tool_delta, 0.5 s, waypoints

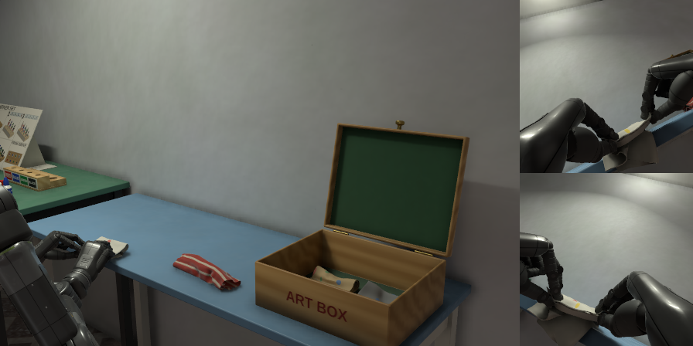R -439 588 1412, 19 36 91, 18 -93 33, 0, tips 14 40 125, 24 50 126, 3 50 126, -10 43 56, -22 42 51. L -515 596 1465, 86 35 37, -28 93 -22, 0, tips 16 -39 126, 26 -48 125, 8 -51 127, -10 -43 56, -22 -42 51. Base. Camera 615, 0 25 97, 100 1 0

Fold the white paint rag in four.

R497521500510501505500t504525489i496487495m503488493r500500500l500500500 L494474503493500495500t502473489i494511496m496513493r500500500l500500500 B500501500
